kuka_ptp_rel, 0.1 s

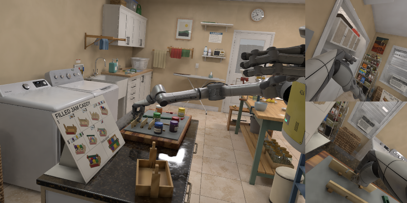R joints 63 45 -65 60 50 -44 44, 876 -352 1013, 10 -1 -99, 99 -6 10, 0, tips 17 40 135, 17 60 136, 7 47 80, -11 43 71. L joints -6 59 76 136 -110 78 -104, 390 470 1434, 86 -37 -34, -49 -78 -40, 104, tips 9 10 133, 25 -112 135, 6 -113 135, -11 -113 131. Torso joints 839. Base. Camera 498 975 1465, 20 -95 -23, -97 -23 9

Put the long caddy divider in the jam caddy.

R: PTP_REL {A1 0.03, A2 -0.02, A3 0.00, A4 -0.08, A5 0.06, A6 0.01, A7 -0.07}
R: GRIP(0.3)
R: SET_thumb({thumb_x -0.4, thumb_y 0.9, thumb_z -0.9})
R: SET_index({index_x 0.1, index_y -1.4, index_z -0.9})
